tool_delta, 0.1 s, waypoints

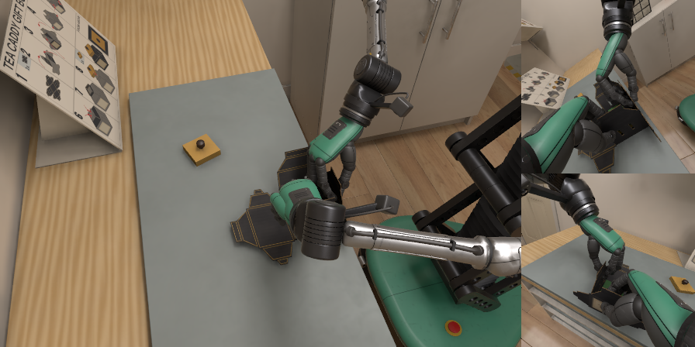R 128 657 491, 14 91 -40, -94 0 -34, 0, tips 16 43 122, 21 56 125, 4 56 124, -13 54 122, -28 55 109. L 68 660 435, 6 99 15, 27 13 -95, 0, tips 15 -40 124, 21 -51 125, 3 -51 125, -12 -47 122, -27 -49 110. Base. Camera 742, -1 77 63, 100 2 0

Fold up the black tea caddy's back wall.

R500498502500500500500t501510496i500494498m500499499r500498499l500500500 L501500500t500501500i500499500m500499500r500500500l500499500 B499500500
